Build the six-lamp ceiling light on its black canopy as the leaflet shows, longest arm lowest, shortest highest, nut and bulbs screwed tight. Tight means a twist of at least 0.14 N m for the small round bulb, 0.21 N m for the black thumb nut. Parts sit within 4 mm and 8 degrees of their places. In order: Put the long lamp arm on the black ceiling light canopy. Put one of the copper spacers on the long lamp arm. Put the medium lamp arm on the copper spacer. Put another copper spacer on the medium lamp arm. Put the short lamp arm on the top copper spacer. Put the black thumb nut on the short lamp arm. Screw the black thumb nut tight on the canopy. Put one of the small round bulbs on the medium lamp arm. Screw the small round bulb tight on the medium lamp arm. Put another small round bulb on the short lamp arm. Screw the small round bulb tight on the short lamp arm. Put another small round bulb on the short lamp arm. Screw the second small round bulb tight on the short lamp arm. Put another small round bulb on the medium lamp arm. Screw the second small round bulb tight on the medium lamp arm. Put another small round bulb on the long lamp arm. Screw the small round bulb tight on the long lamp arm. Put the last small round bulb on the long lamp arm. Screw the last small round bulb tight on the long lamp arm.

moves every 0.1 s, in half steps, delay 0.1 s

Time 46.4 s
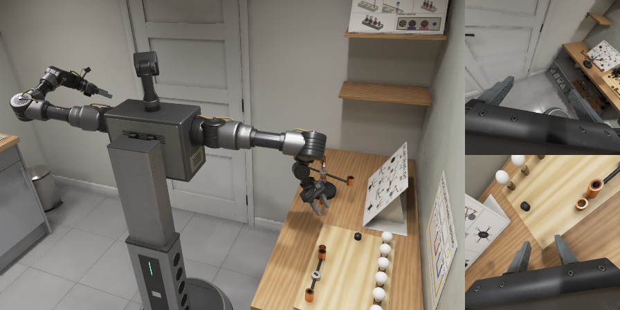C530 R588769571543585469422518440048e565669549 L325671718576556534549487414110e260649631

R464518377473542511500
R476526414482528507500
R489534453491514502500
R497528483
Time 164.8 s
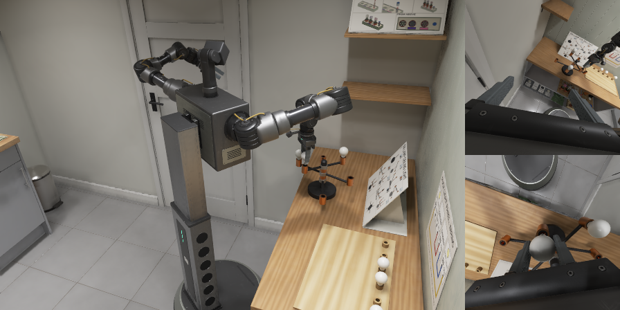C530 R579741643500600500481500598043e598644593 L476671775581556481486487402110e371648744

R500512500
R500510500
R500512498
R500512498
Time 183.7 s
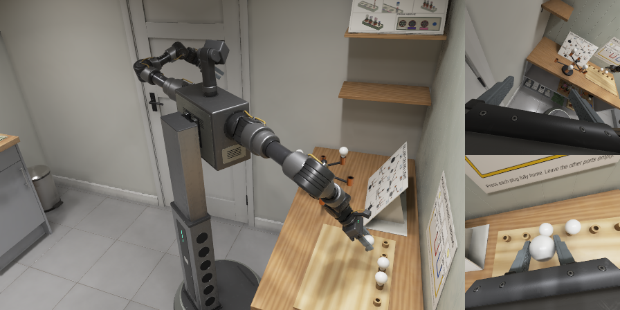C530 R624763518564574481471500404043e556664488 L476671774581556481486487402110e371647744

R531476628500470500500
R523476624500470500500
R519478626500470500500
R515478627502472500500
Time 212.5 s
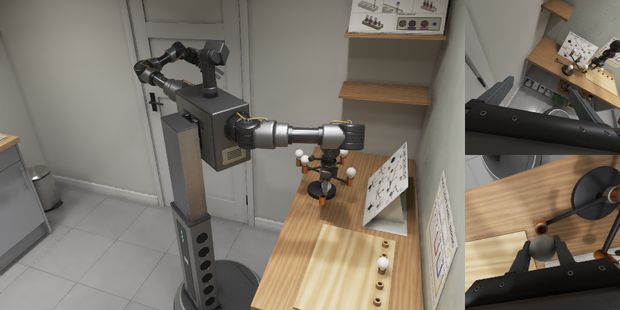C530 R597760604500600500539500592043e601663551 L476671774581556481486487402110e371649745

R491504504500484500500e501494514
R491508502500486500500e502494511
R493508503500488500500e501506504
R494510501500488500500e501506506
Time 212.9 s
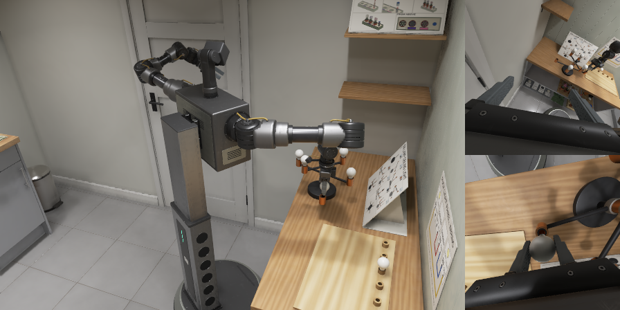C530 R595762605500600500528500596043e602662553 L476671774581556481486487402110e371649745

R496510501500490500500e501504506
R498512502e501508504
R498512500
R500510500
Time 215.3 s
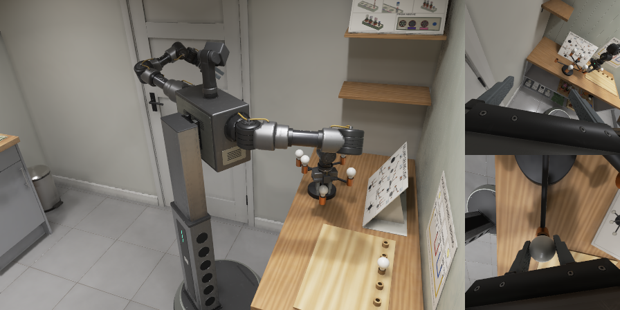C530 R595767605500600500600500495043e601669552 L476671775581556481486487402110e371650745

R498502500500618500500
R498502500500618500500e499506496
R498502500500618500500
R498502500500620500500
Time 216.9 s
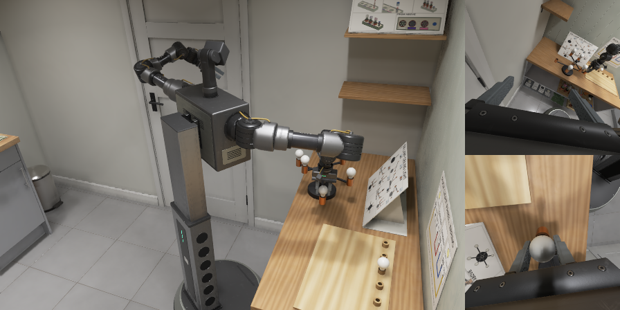C530 R595767605500600500408500539043e601673551 L476671774581556481486487402110e371649745

R502502502500616500500
R502502502500584500500
R502502500500554500500
R502502500500526500500
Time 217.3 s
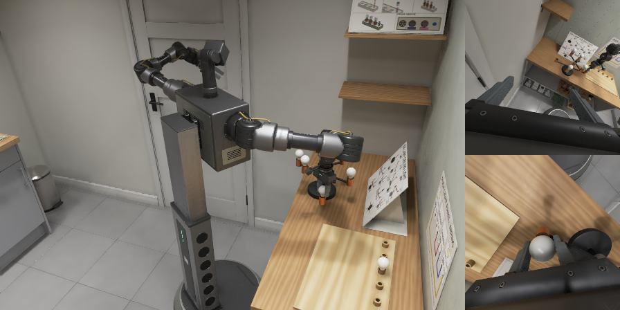C530 R594767605500600500457500590043e601674551 L476671774581556481486487402110e371649745

hold
hold
R502502500500498500511
hold
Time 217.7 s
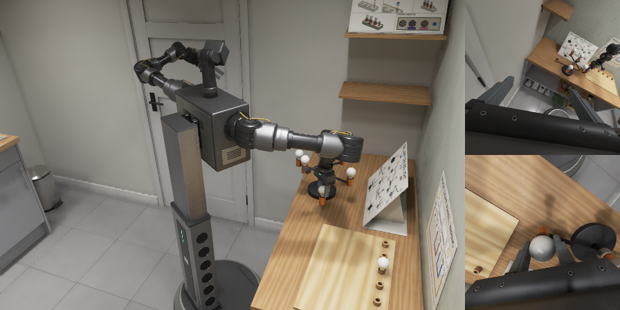C530 R594767605500600500464500593043e601675550 L476671774581556481486487402110e371649745

hold
hold
R500498500500494500500
R500498500500468498500e502490502
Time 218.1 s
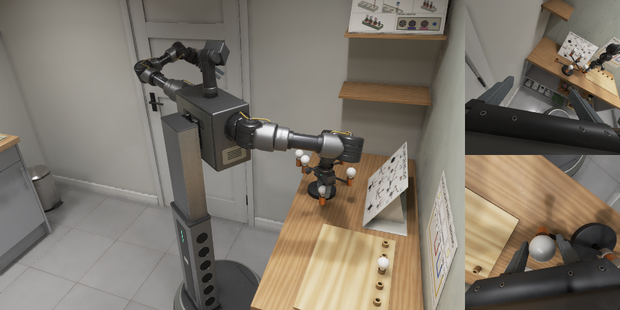C530 R595768605500600500463500593054e601675550 L476671774581556481486487402110e371649745

R500500500500438498500
R498500502500410500500
R500500500500390500500
R500500500500382500500e502488502
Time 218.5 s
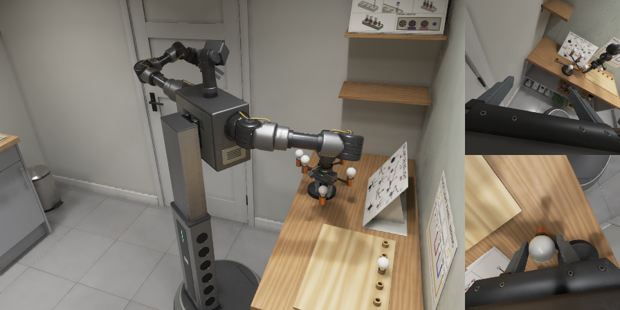C530 R595767606500600500422500563054e601674551 L476671774581556481486487402110e371649745

R500500500500382500500
R498500500500382500500
R498500498500380500500e502488502
R500498500500380500500
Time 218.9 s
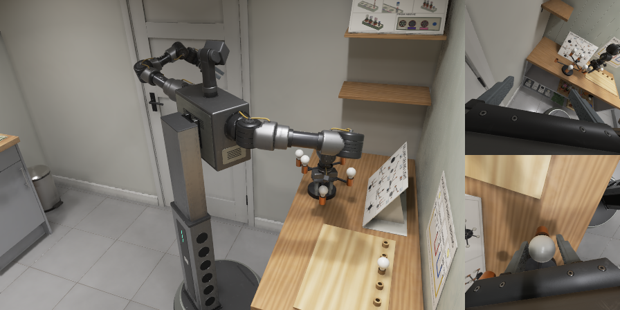C530 R594768605500600500402500482054e601672552 L476671774581556481486487402110e371648745

R502498502500380500500
R500500500500380500500
R500500498500382500500e501488504
R500500500500380498500
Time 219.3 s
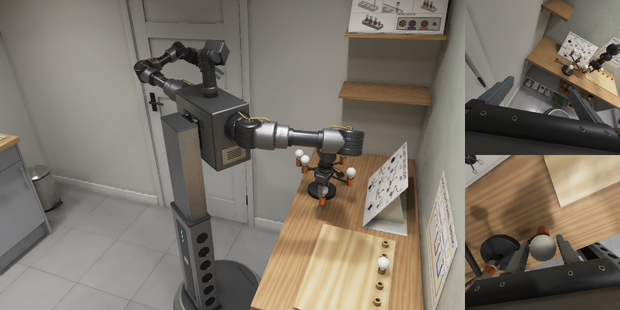C530 R595767606500600500451500413054e601670552 L476671774581556481486487402110e371649745

R500500502500380498500
R498500500500382500500e502486511
R500500500500382500500
R500500498500380500500
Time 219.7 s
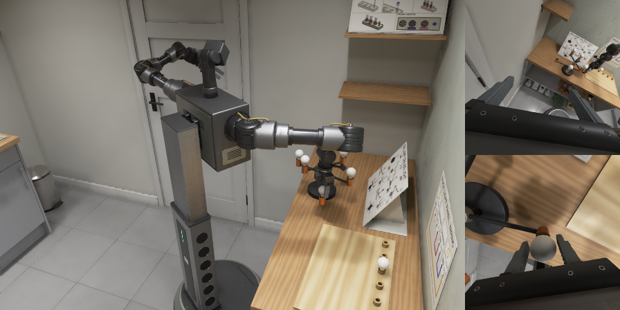C530 R594768606500600500536500407054e602667554 L476671774581556481486487402110e371649745

R500498500500380500500
R500500500500382500500
R500500498500388500500e502486509
R500500498500412500500
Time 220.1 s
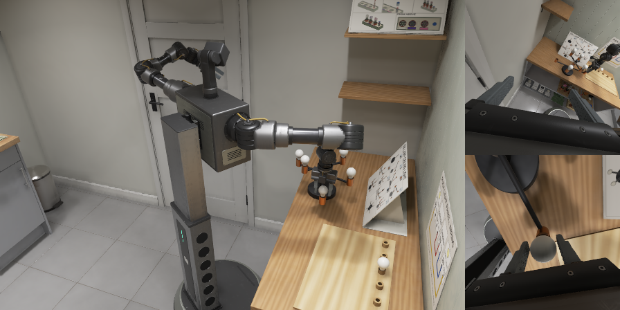C530 R594768606500600500594500467054e602665555 L476671774581556481486487402110e371650745

R502500502500448500481
R500502500500476500500
R500500500500492500500
hold
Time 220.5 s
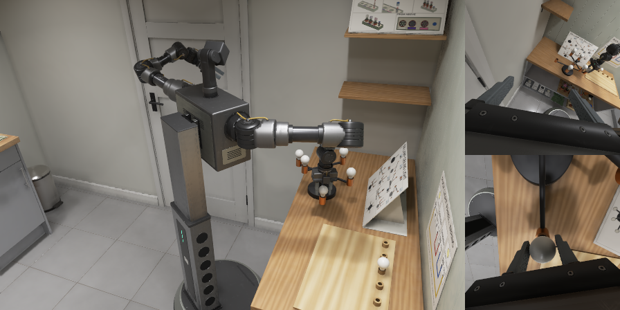C530 R595768606500600500600500501044e602664556 L476671775581556481486487402110e371649745

hold
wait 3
R498500498500530500500
R498500498500564500500
R498500498500590500500
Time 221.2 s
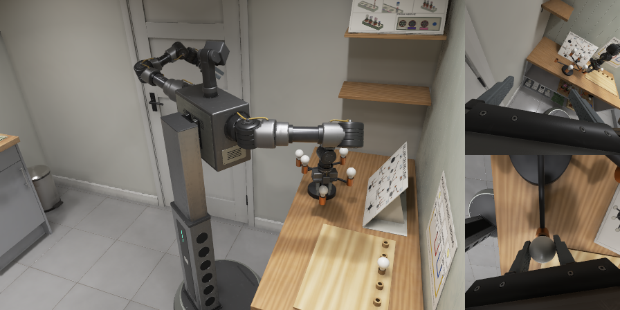C530 R595768606500600500600500493043e602664555 L476671774581556481486487402110e371649745

R498500498500608500500
R496500497500616500500e499506496 Le500500500
R496500497500616500500
R496500497500614500500
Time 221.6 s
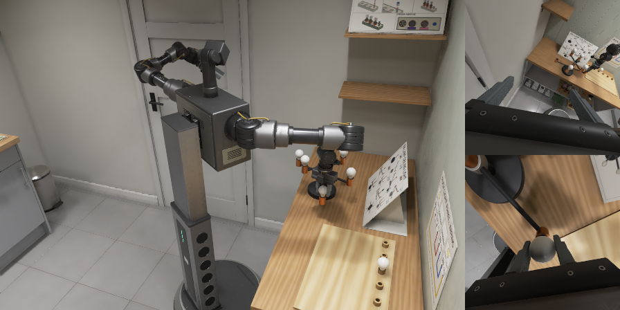C530 R595768606500600500569500428043e602666554 L476671774581556481486487402110e371649745

R496500497500614500500
R496500499500616500500e499510494
R496500499500618500500
R496500499500616500500e499508496
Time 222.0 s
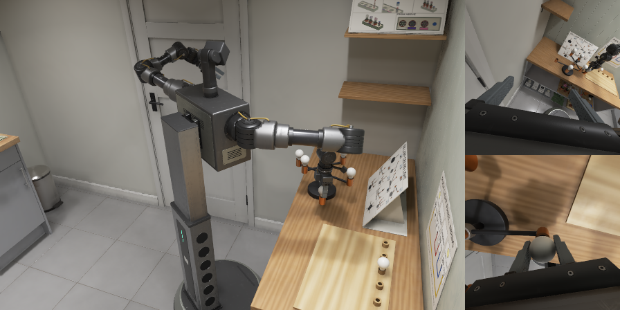C530 R595768605500600500493500400043e602669553 L476671774581556481486487402110e371649745

R496500499500616500500
R496500499500616500500e499508496
R498500500500616500500
R498500500500616500500e500506500
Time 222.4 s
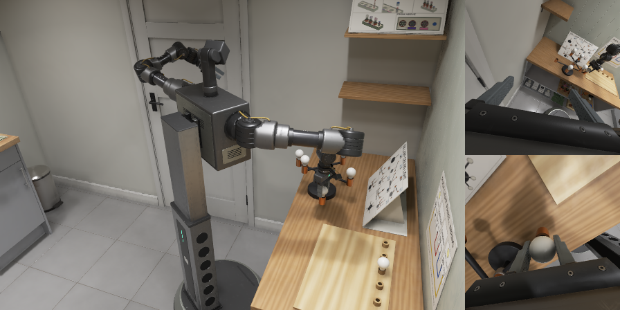C530 R595768605500600500421500439043e601670552 L476671774581556481486487402110e371648745

R498500502502614500500
R498500502500598500500
R500500500500584500500
R500500500500566500500
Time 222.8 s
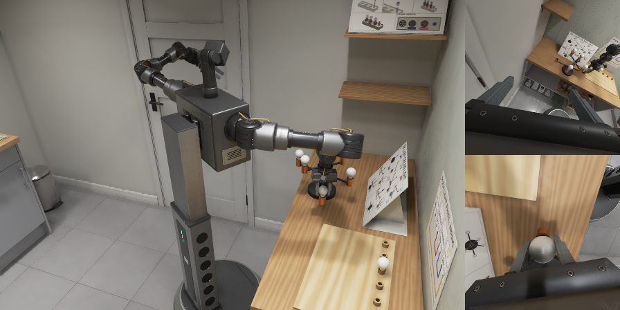C530 R594768605500600500401500515043e601672551 L476671774581556481486487402110e371649745

R500500500500552498500
R500500500500540498500e500498500
R500500500500530500500
R500500500500518500500
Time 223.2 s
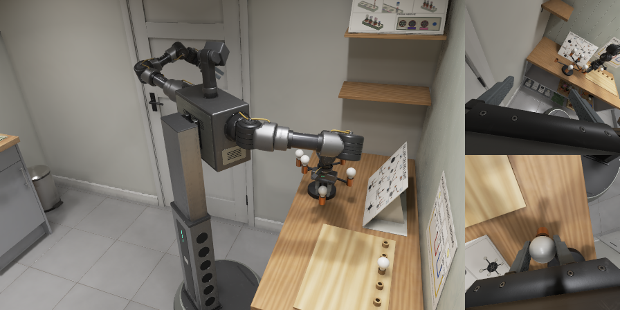C530 R594768605500600500414500552043e601673551 L476671774581556481486487402110e371649745

hold
hold
R500500500500504500520
hold
hold
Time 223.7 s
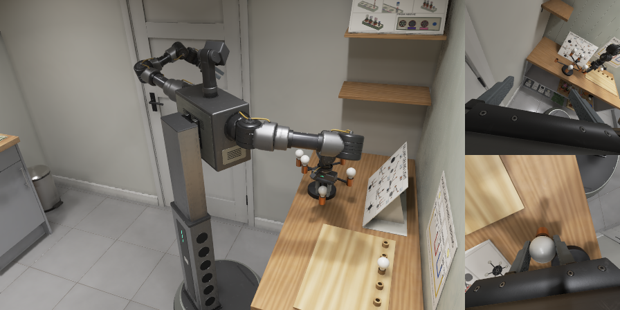C530 R594768605500600500418500557043e601673551 L476671774581556481486487402110e371649745

hold
hold
hold
R500496500
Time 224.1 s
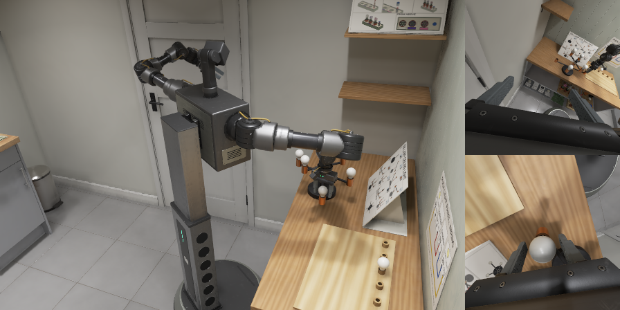C530 R594768605500600500419500558063e601673551 L476671774581556481486487402110e371649745

R500486500
R500470500
R500446500e502456498
R501424496500498498500e501428496 Le500500500
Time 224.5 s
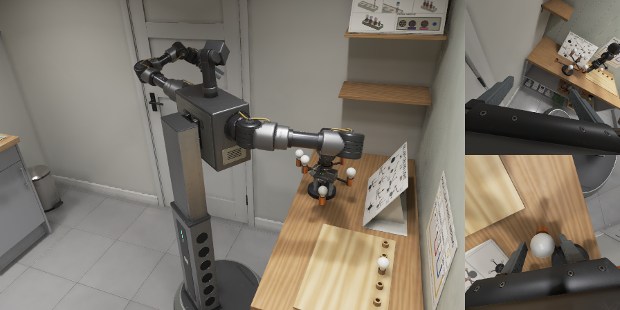C530 R594763605500600500419500558063e601671550 L476671774581556481486487402110e371649745

R508418481499490496500e495414485
R518426461494478491500e490424476
R532462427490458480500e483448458
R546496397485442471500e478478433
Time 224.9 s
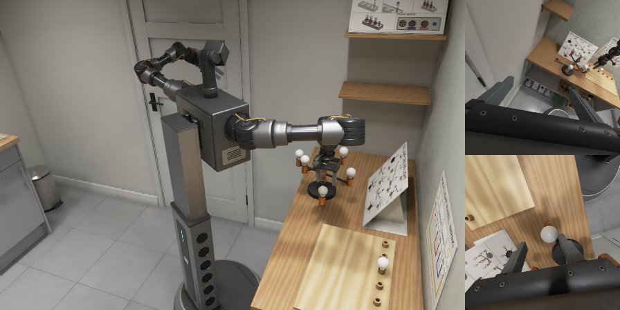C530 R597748600506600498413506548063e600656547 L476671775581556481486487402110e371649745

R547516381482436468500e471508417
R541516380478436467500
R531516378471438472500
R521514378465440479500
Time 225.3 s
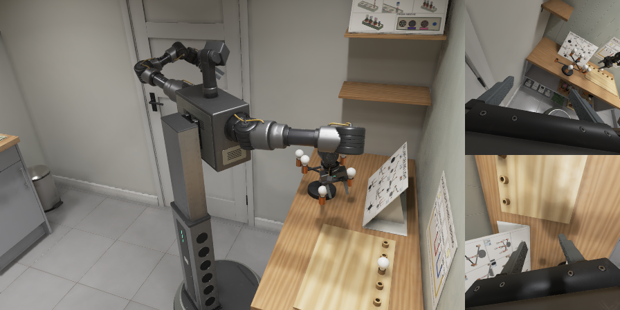C530 R606750575531595493405531502063e594655530 L476671774581556481486487402110e371649745

R512514374459440488500
R504514372458442498500
R496516373455444502500
R487518375455444504500
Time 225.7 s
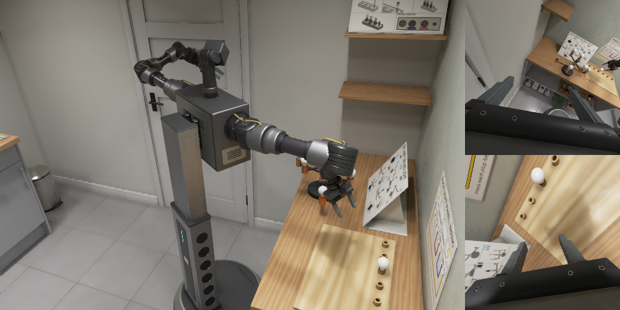C530 R608753549541589483417530454063e582662510 L476671775581556481486487402110e371649745

R481516384455444502500
R480514392455446500500
R484514413464456499500e408512438
R488518437472468499500
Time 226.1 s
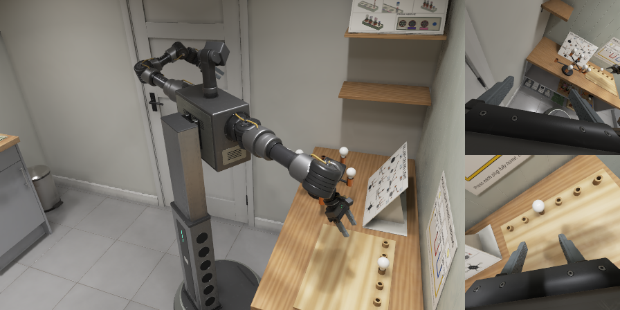C530 R605757525549583473442508419063e563669492 L476671774581556481486487402110e371649745

R495516464484482497500
R500512488494492499500
hold
R500502502500500500500
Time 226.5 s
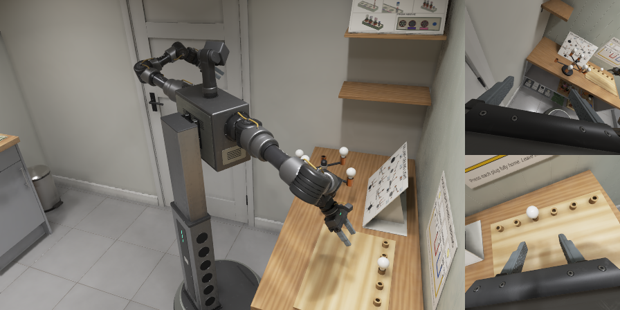C530 R604760519553579471452500412063e552669486 L476671774581556481486487402110e371649745

hold
hold
hold
B500500507
